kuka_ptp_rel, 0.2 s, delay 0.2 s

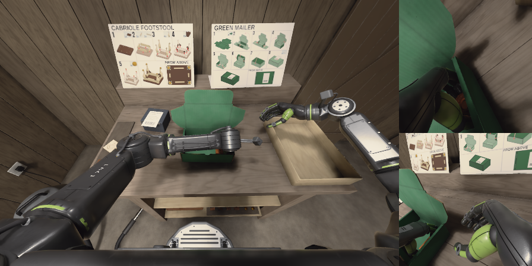R joints 38 60 -28 85 113 -63 5, 513 -288 1014, -17 75 -64, 97 23 1, 37, tips 15 21 124, 21 73 125, 4 73 125, -12 73 122, -27 76 109. L joints 65 -1 -86 87 27 -89 83, 472 -118 879, 2 1 -100, -100 4 -2, 54, tips 16 -11 124, 21 -79 125, 4 -79 126, -12 -74 121, -27 -74 109. Torso joints 443. Base. Head 0 49. Camera 100 -3 1409, 66 0 -75, 0 -100 0

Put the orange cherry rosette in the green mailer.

R: GRIP(37.3)
L: GRIP(71.8)
L: SET_thumb({thumb_x -0.6, thumb_y 4.5, thumb_z 0.0})
L: SET_index({index_x 0.0, index_y -6.6, index_z 0.0})
L: SET_middle({middle_x 0.0, middle_y -5.3, middle_z 0.0})
L: SET_ring({ring_x 0.1, ring_y -10.6, ring_z 0.0})
L: SET_little({little_x -0.1, little_y -11.3, little_z 0.0})
